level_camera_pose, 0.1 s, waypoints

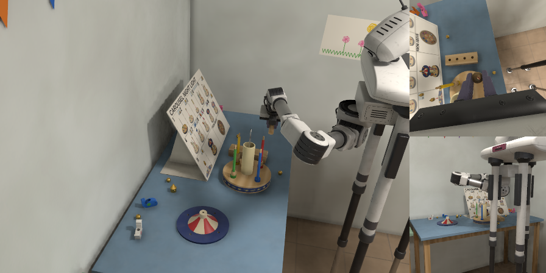R 321 846 1538, 10 86 50, 98 0 -21, 20. Base. Camera 1912, 1 51 86, 100 -3 0
R580711634510586550598500479020 B500500500

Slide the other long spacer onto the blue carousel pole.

R575711624509587549598499483000
